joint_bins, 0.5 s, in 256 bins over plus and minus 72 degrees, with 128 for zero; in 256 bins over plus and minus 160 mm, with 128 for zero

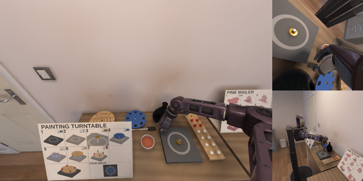R joints 85 53 -107 99 103 -61 -120, 464 -183 101, 48 8 -87, -81 43 -40, 16, tips 13 26 104, 20 54 105, 5 55 105, -9 34 55, -18 33 49. Torso joints 729. Base. Camera 137 -5 642, 78 -2 -62, -3 -100 0

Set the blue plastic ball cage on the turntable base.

130 114 125 125 112 126 95 57 128 124 128 128 130 128 128 130 128 128 128 129 128 128 129 126 128 128 128
